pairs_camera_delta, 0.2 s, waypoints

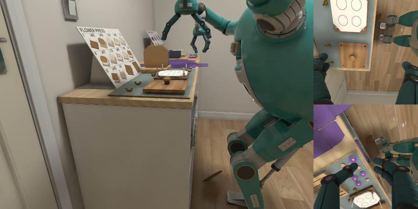R 270 -337 1176, 7 98 21, 79 8 -61, 36, tips 0 -27 146, 12 26 146, -12 26 146. L 117 -267 766, 4 94 33, 97 4 -23, 126, tips 0 91 135, 12 -89 137, -12 -90 136. Base. Camera 1016, -4 -94 -34

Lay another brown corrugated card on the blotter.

R: position x=+10 y=-4 z=+14 rotation rx=-0.7 ry=+5.8 rz=+1.8 grip=-1 thumb thumb_x=+0 thumb_y=+0 thumb_z=+0 index index_x=+0 index_y=+0 index_z=+0 middle middle_x=+0 middle_y=+0 middle_z=+0 | L: position x=+0 y=+0 z=+0 rotation rx=-0.1 ry=+0.0 rz=+0.0 thumb thumb_x=+0 thumb_y=+0 thumb_z=+0 index index_x=+0 index_y=+1 index_z=+1 middle middle_x=+0 middle_y=-1 middle_z=+0 | base forward=+1 left=+0 turn_left=+0.0
